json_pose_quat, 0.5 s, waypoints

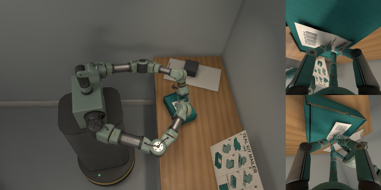R 631 -78 1007, 27 54 -80, -8 84 54, 32, tips 0 -25 147, 20 12 147, -21 12 146. L 677 -11 946, 16 -44 -88, 47 82 -33, 11, tips 0 13 146, 12 -7 147, -12 -7 146. Base. Camera 192 -838 2356, 11 56 -82, 98 -20 0
{"right": {"position": [0.631, -0.078, 1.007], "rotation": [0.139, 0.002, 0.948, 0.285], "gripper": 0.032, "thumb": [0.000, -0.025, 0.147], "index": [0.020, 0.012, 0.147], "middle": [-0.021, 0.012, 0.146]}, "left": {"position": [0.677, -0.011, 0.946], "rotation": [0.130, 0.218, 0.945, -0.205], "gripper": 0.011, "thumb": [0.000, 0.013, 0.146], "index": [0.012, -0.007, 0.147], "middle": [-0.012, -0.007, 0.146]}, "base": [0.000, 0.000, 0.000]}

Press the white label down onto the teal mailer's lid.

{"right": {"position": [0.644, -0.081, 0.973], "rotation": [0.093, -0.173, 0.946, 0.259], "gripper": 0.033, "index": [0.020, 0.012, 0.146], "middle": [-0.020, 0.012, 0.147]}, "left": {"position": [0.678, -0.010, 0.936], "rotation": [0.127, 0.218, 0.946, -0.205], "gripper": 0.022, "thumb": [0.000, 0.028, 0.151]}}
